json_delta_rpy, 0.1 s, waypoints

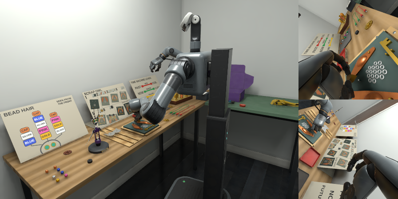R 497 -293 1156, 41 -8 -91, 37 93 9, 14, tips 18 25 107, 26 68 109, 6 43 75, -13 40 66. L 437 99 852, 38 -12 -92, -7 99 -16, 4, tips 17 -31 107, 25 -58 109, 6 -45 63, -14 -42 57. Base. Camera -272 1169 1378, 47 -84 -28, -88 -48 -4

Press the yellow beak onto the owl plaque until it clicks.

{"right": {"position": {"x": -0.4, "y": 0.9, "z": 0.3}, "thumb": {"thumb_x": 0.0, "thumb_y": -0.2, "thumb_z": 0.0}, "index": {"index_x": 0.5, "index_y": -0.1, "index_z": -0.1}, "middle": {"middle_x": 0.0, "middle_y": 0.4, "middle_z": -0.4}, "ring": {"ring_x": -0.1, "ring_y": -0.1, "ring_z": -0.5}}, "left": {"position": {"x": 0.2, "y": -0.4, "z": 1.4}, "rotation": {"roll": 0.1, "pitch": 0.0, "yaw": 0.5}, "grip": 0.00, "thumb": {"thumb_x": 1.3, "thumb_y": -6.3, "thumb_z": -2.7}, "index": {"index_x": 0.0, "index_y": 7.9, "index_z": -4.8}, "middle": {"middle_x": 0.0, "middle_y": 0.3, "middle_z": 1.2}, "ring": {"ring_x": 0.2, "ring_y": 0.4, "ring_z": 0.3}}}
